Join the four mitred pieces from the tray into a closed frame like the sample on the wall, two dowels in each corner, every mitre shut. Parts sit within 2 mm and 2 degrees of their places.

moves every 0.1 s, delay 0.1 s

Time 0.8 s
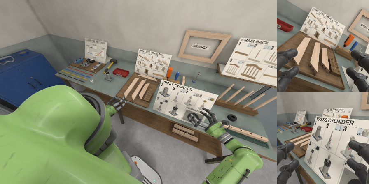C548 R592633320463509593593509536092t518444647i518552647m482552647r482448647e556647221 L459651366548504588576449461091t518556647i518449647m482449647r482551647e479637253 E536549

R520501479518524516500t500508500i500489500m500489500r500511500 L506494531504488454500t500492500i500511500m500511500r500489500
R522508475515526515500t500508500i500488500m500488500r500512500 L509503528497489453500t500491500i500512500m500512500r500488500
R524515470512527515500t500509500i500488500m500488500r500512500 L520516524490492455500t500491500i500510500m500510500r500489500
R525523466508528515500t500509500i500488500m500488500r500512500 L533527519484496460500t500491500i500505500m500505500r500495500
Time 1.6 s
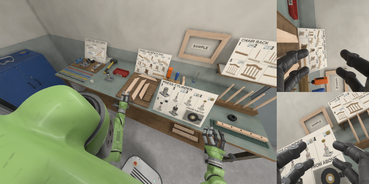C548 R612647296537481591586544474041t518466647i518524647m482524647r482477647e525647201 L472658383519486597504401485054t518538647i518468647m482468647r482532647e465641249 E536549

Rt500512500i500494500m500494500r500506500 Lt500495499i500504499m500504499r500496499
Rt500509500i500498500m500498500r500502500 Lt500500501i500492501m500492501r500508501
Rt500509497i500483494m500483494r500517494
Rt500503500i500499500m500499500r500501500
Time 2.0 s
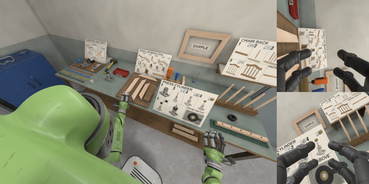C548 R613648294542482589583546469016t518482646i518514646m482514646r482486646e522646199 L472658383519486597504401486047t518533647i518469646m482469646r482531646e464641249 E536549

R502497499501501500500t500507498i500491497m500491497r500509497
R505492497501503500500t500516494i500482491m500482491r500518491
R509486495502506499500t500500501i500505502m500505502r500495502
R513481494503508499500i500512504m500510503r500490503
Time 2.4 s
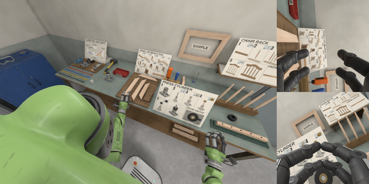C548 R615646294545481587583546467000t518491643i518503642m482506643r482494643e522646199 L472658383519486597504401486049t518533647i518468646m482468646r482532646e465641249 E536549

R517477492504510499500i500512504
R520473489504513499500m500505501r500495501
R521470486504514500500
R521468483504515502500
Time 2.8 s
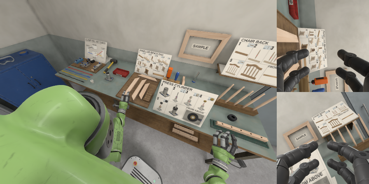C548 R622636290558476578577547457015t518484647i518515646m482516646r482485646e522646198 L472658383519486597504401486049t518533647i518468646m482468646r482533646e464641249 E536549

R521468481504516503500e501495497 Le500501500
R520468480504517505500
R518470479503516508500
R515474479502515510500
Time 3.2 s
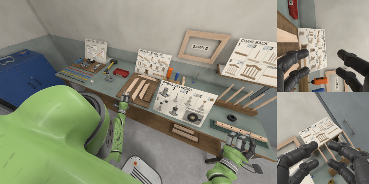C548 R631624282575476562563553444015t518484647i518516646m482516646r482484646e523645197 L472659383519486597504401485049t518533647i518468646m482468646r482533646e465643249 E536548

R511477481500513512500
R506482491496510512500
R500490506489506511500
R495500517482502510500
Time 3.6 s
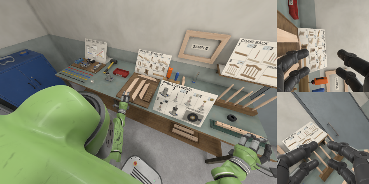C548 R635616276587491549544560433015t518484647i518516646m482516646r482484646e525643196 L472658383519486597504401485049t518533647i518468646m482468646r482533646e465643249 E536549

R492516518476500510500
R491530512472499511500e515501509
R487537507470498513500
R482538505470495514500
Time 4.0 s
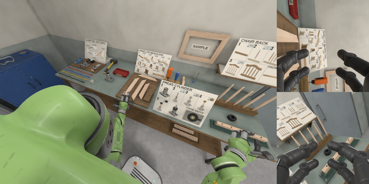C548 R632625282586522546536539415015t518484647i518516646m482516646r482484646e531641199 L472658383519486597504401486049t518533647i518468646m482468646r482533646e464642249 E536549

R476536504471492514500
R471533503473489514500e510498509
R467529503475487514500e510501510 Le500498500
R464525503477486514500e509499510
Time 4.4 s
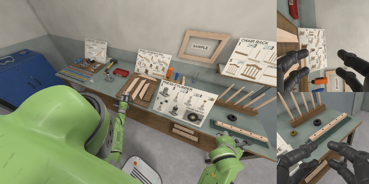C548 R619642284570559540544508411015t518484647i518516646m482516646r482484646e537640203 L472658383519487597504401486049t518533647i518468646m482468646r482533646e465642249 E536549

R463521504480485514500e508496510 Le500498501
R462518503483484514500e507496509 Le500502500
R462514503486484513500e506498510
R464509503489485512500e506497509 Le500502500
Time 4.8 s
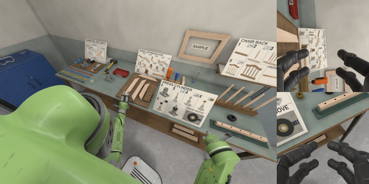C548 R605650286551578536561497421015t518484647i518516646m482516646r482484646e539640205 L472658383519487597504401486049t518533647i518468646m482468646r482533646e464642249 E536549

R467506502491486511500e505498509
R471505502492488510500
R476503502494489508500
R480501501496491507500
